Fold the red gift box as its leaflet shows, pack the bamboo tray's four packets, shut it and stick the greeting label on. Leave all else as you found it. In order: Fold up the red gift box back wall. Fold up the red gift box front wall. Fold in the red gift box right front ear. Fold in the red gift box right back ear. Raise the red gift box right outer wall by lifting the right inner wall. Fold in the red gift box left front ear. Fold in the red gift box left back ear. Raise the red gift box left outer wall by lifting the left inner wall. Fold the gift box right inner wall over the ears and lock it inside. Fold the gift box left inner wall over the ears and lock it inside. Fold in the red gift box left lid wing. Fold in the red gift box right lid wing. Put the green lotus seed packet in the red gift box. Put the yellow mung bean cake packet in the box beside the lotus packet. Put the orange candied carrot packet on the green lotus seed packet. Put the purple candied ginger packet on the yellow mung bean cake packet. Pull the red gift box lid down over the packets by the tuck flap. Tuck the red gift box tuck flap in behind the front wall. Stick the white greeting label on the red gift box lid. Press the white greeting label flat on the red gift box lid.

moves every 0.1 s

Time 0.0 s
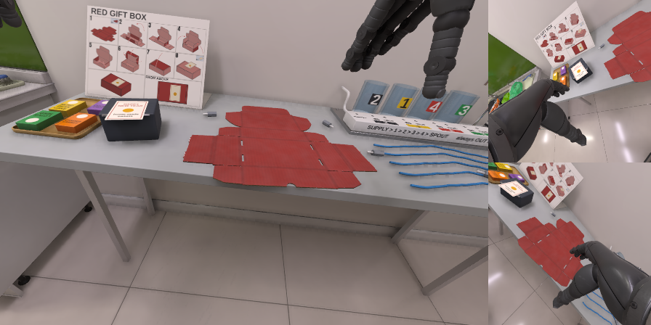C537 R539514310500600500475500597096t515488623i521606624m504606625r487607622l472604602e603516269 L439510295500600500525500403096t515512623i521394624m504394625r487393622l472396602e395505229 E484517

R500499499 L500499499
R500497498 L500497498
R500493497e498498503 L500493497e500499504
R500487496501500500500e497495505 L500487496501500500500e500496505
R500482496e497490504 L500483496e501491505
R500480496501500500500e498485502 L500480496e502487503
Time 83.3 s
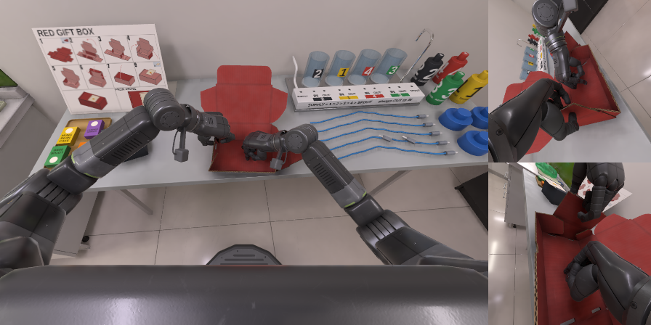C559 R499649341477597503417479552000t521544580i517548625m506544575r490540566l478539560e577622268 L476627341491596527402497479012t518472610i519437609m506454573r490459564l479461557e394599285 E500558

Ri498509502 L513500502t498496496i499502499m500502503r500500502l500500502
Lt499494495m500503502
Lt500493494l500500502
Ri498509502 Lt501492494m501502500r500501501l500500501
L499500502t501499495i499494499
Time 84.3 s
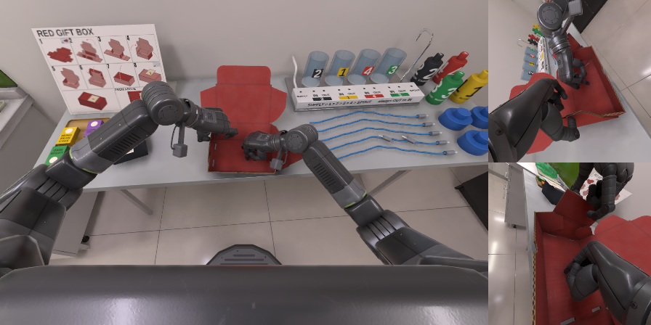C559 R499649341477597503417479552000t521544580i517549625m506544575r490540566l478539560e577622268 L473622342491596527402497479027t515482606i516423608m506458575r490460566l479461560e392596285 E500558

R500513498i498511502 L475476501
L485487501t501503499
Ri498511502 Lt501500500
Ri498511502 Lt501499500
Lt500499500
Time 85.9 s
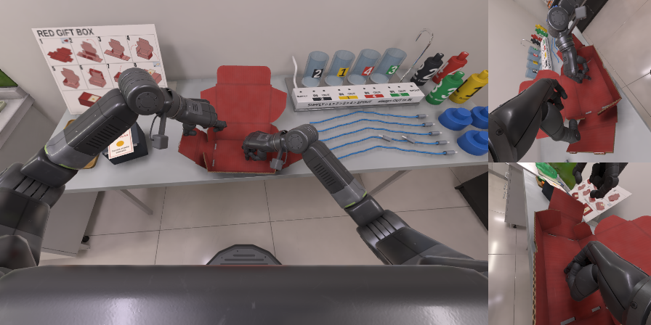C559 R499649341477597503417479552000t521544580i517550625m506544575r490540566l478539560e577622268 L466616342491596527402497479030t516485608i516422609m506457575r490460566l479461560e387592284 E500558

Lt501518516i499478516
Lt499523513i500477510
Lt499519505
Lt499511500i501494499
Lt499505499
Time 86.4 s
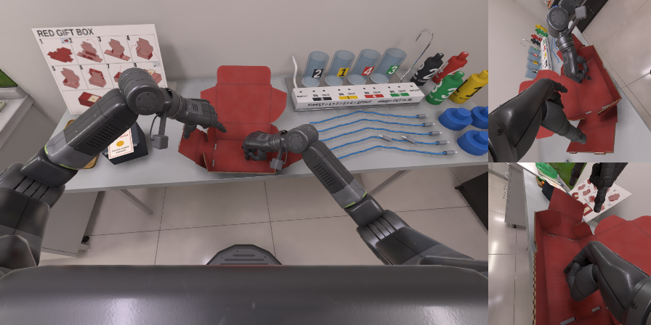C559 R499649341477597503417479552000t521544580i517550625m506544575r490540566l478539560e577622268 L466616342491596527402497479071t516512623i515394624m506457575r490460566l479461560e387592284 E500558

hold
Ri498512502
Lt500499500i500505501
L499500504501503499500t500494501i500513502
L497500508503507498500t500488501i500517501
L496500511504510497500t500484501i500515501
Ri498512502 L495500511504511497500t500487500i500513500
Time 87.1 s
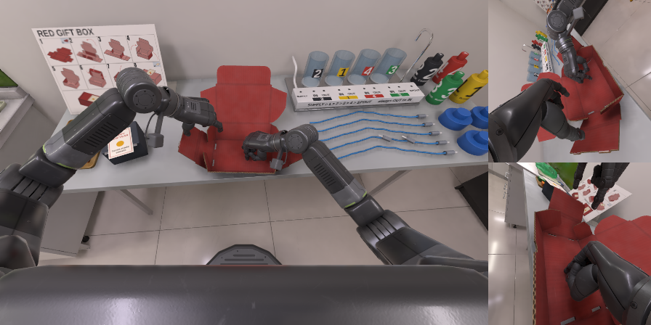C559 R499649341477597503417479552000t521544580i517550625m506544575r490540566l478539560e577622268 L466616344495595530401499487052t515501624i515411625m506457575r490460566l479461560e387592284 E500558

L496500511504511497500t500487500i500513500
L496501511505511497500t500486500i500512500
L496501512505511497500t500487500i500512500
L495500511505512497500t500489500i500505500
L496500511505512497500t500491500i500505500
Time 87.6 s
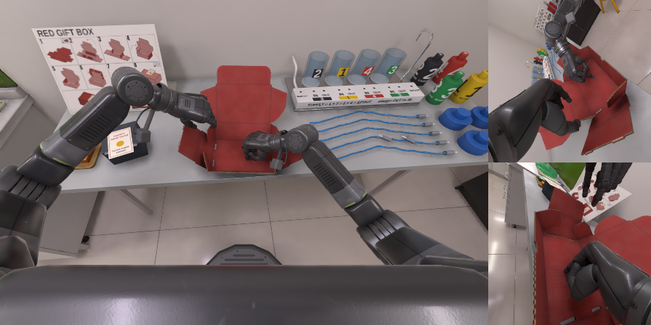C559 R499649341477597503417479552000t521544580i517550625m506544575r490540566l478539560e577622268 L464616349506592538400504506024t515482624i515428625m506457575r490460566l479461560e386592283 E500558

L496500511504511497500t500497500i501506499m500500499
L496501512504511497500t500502500i500501500
L496500512504511497500t500498500i500501500
L497503510504508497500t501488498i501510498m500499499r500500499l500500499
L499507507t500499500i499500500m500499500
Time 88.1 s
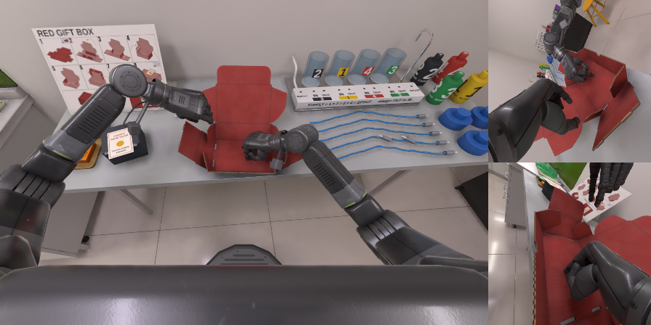C559 R499649341477597503417479552000t521544580i517550625m506544575r490540566l478539560e577622268 L463616354519589542403509524016t515476624i516432625m506457574r490460566l479461559e388593284 E500558

L499511504500501500500t500498500i500502500r500499500l501500500
L500512504t499504501i499495501m500500501r500500501l500500501
L500512504
L500512504
L500511504
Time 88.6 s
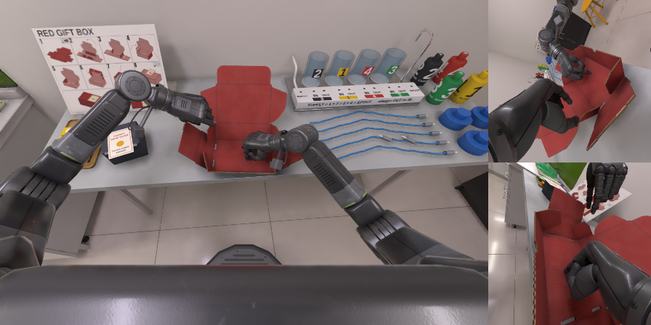C559 R499649341477597503417479552000t521544580i517550625m506544575r490540566l478539560e577622268 L463622356519589542404509525017t515476624i515432625m506456574r490460566l478461560e389595284 E500558

L500511504
L500507503
L500504502
hold
hold
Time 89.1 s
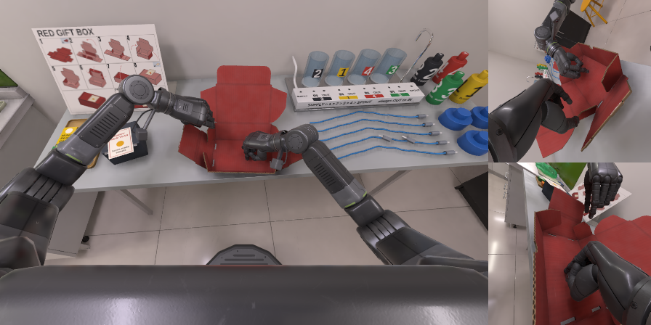C559 R499649341477597503417479552000t521544580i517550625m506544575r490540566l478539560e577622268 L463625357519589542404509525017t515476625i515432625m506456574r490460566l478461560e390596284 E500558

hold
L501507505t500495500i500503500
L502514508t500494500i500504500
L504519510t500494500
L504519510t500495500i500504500e507504504
L504519510t500496500i500504500
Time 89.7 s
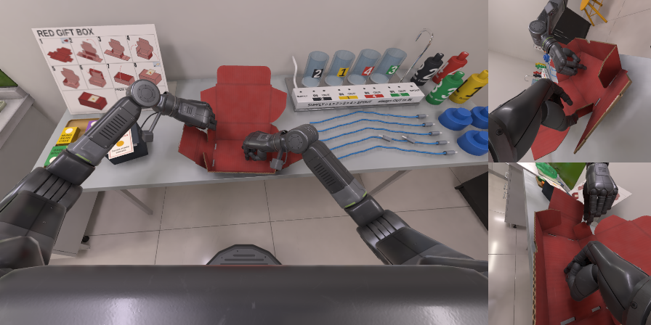C559 R499649341477597503417479552000t521544580i517550625m506544575r490540566l478539560e577622268 L464631360519589542404509525009t515470625i516435625m506456574r490460566l478461560e393598285 E500558

L503518509t500495500i500504500
L502511507t500495500i500505500
Lt500495500i500505500
Lt500495500i501505500
L500500500t500495500i501505500
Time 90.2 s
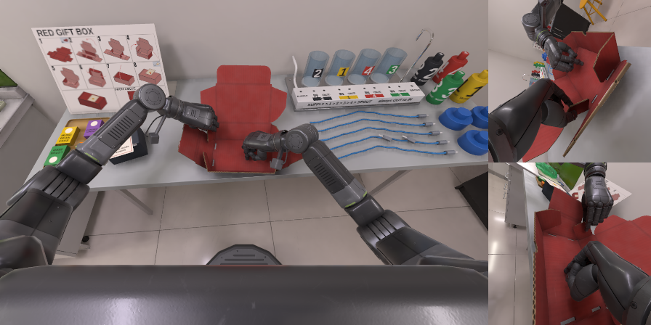C559 R499649341477597503417479552000t521544580i517550625m506544575r490540566l478539560e577622268 L465635362519589542404509525000t515463625i516442626m506456574r490460566l478461560e395599286 E500558

Lt500495500i501505500
Lt499495500i500505500
Lt500493498i500506498
Lt502480492i503518492m500500498r500500498l501500498
Lt504469483i506529483m500500497r500500497
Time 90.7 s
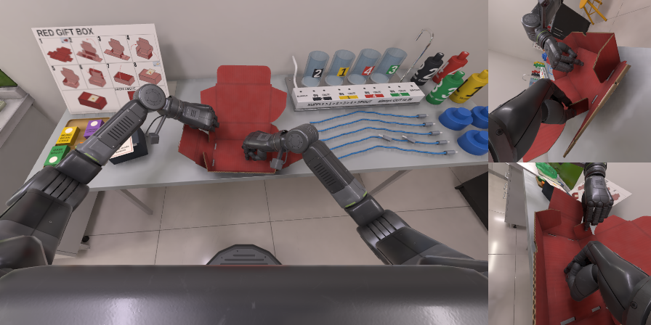C559 R499649341477597503417479552000t521544580i517550625m506544575r490540566l478539560e577622268 L465635362519589542404509525000t515459625i516446626m506456574r490460566l478461560e395599286 E500558

L501500499499497500500t505466481i507532480l501499497
L504500496496493501500t505466481i507533480m500500497r500500497l501500497
L506500492493488501500t504467482i507532481m500500497r500500497
L508501490490484501500m500500497l500500498
L510503489489480500500m500500497r500500497l500500498
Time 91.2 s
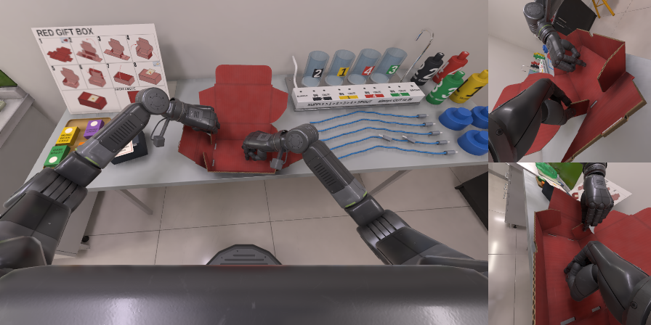C559 R499649341477597502417479552000t521544580i517550625m506544575r490540566l478539560e577622268 L467636359512592537401509511000t515458624i516447625m506456569r491460561l479461555e394599285 E500558

L511504489488478500500
L511506489489477499500m500500497r500500497l500499498
L510506491489478498500
L509506493490481498500t507467483i507533481m500500497r499499498l500499498
L507505495492486498500
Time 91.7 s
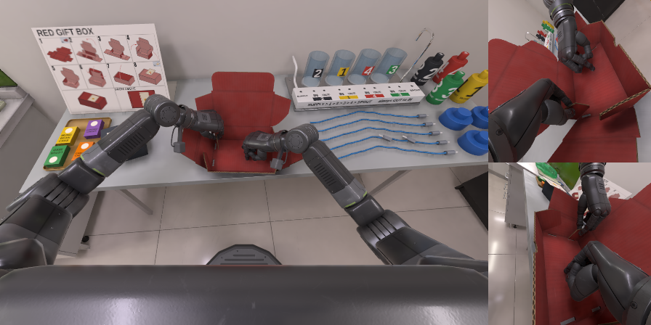C559 R499649341477597502417479552000t521544580i517550625m506544575r490540566l478539560e577622268 L471638355502597524404509473000t513457624i516446625m506456565r491460558l479460553e395602283 E500558

L505506496495491498500
L503508496t507468483m500499498r500499499l500499499
R499502499498501498500 L502510496
R499481500498503498500 L502512497
R499460500499503499500i498512502 L501513498t508468483r500498499
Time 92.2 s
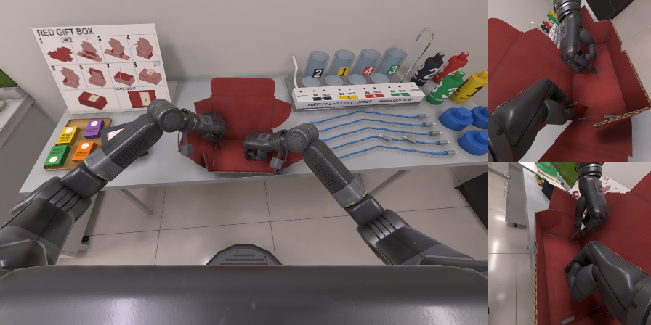C559 R500647340478598501418481554000t521544580i516556627m506544575r490540566l478539560e577621269 L472640354503598521407510465000t513457624i516446626m506455563r490459557l478459551e395603282 E500558

R502444501500503500500i500499500
R507445497i501493498 Lt506468482
R511448495i501491498
R519454494497504503500 L501510499497500501500
R530461495492511509500
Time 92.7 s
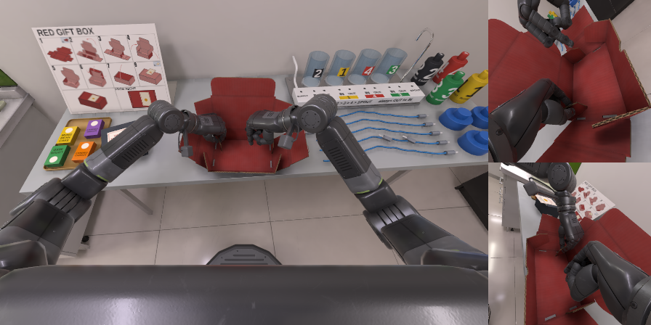C559 R503621338477597502420480557000t521544580i517549625m506544575r490540566l478539560e581616275 L472640354503598522407510465000t513456623i516445626m506455563r490457556l479459551e396604281 E500558

R540471495488518514500
R548478494486521517500i500499500e523504470
R551484494486522519500e522507462
R550489493487522520500e519509456
R544497492491523520500
